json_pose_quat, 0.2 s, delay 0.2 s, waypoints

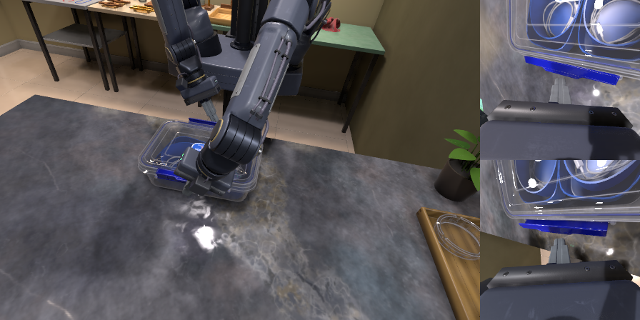R 285 -18 85, 15 50 -85, 10 -87 -49, 0. L 596 4 91, -16 -47 -87, -10 88 -46, 0. Base. Camera 982 162 560, -74 -9 -67, -19 98 8
{"right": {"position": [0.285, -0.018, 0.085], "rotation": [0.257, -0.962, -0.029, -0.084], "gripper": 0.000}, "left": {"position": [0.596, 0.004, 0.091], "rotation": [0.088, 0.028, -0.966, 0.240], "gripper": 0.000}, "base": [0.000, 0.000, 0.000]}

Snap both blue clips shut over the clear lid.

{"right": {"position": [0.306, -0.010, 0.091], "rotation": [0.254, -0.963, -0.027, -0.085]}, "left": {"position": [0.575, 0.005, 0.089], "rotation": [0.083, 0.025, -0.970, 0.226]}}
